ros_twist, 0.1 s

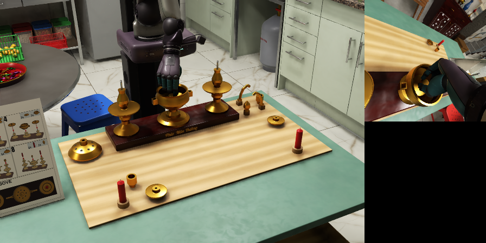R 424 -41 142, 0 0 -100, 86 -52 0, 4, tips 18 31 124, 19 57 125, 7 44 70, -10 42 62, -22 41 56. Base. Camera 1679 -519 809, -80 32 -50, 39 92 -3

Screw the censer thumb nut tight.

twist: {linear: {x: 0.000, y: -0.003, z: 0.001}, angular: {x: 0.00, y: 0.00, z: 0.00}}
gripper: {position: 0.001}
thumb: {thumb_x: -0.047, thumb_y: -0.187, thumb_z: 0.034}
index: {index_x: -0.030, index_y: 0.174, index_z: 0.047}
middle: {middle_x: 0.000, middle_y: 0.000, middle_z: 0.000}
ring: {ring_x: 0.000, ring_y: 0.000, ring_z: 0.000}
little: {little_x: 0.000, little_y: 0.000, little_z: 0.000}
cmd_vel: {linear: {x: 0.000, y: 0.000}, angular: {z: 0.00}}
